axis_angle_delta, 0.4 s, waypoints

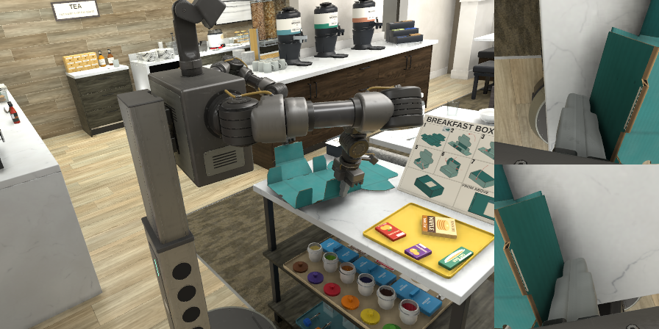R 478 -156 75, 2 24 -97, -6 -97 -24, 0. L 501 234 75, -1 -24 -97, -6 -97 24, 0. Base. Camera -284 -1033 719, 38 83 -41, 88 -46 -10

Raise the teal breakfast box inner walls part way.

right position: -1.8 -3.4 6.5; rotation: -0.17 0.14 -0.98 19.1; gripper: 4.0
left position: 0.3 3.1 7.2; rotation: 0.16 0.11 0.98 22.4; gripper: 4.0
base: 0.0 0.0 0.0
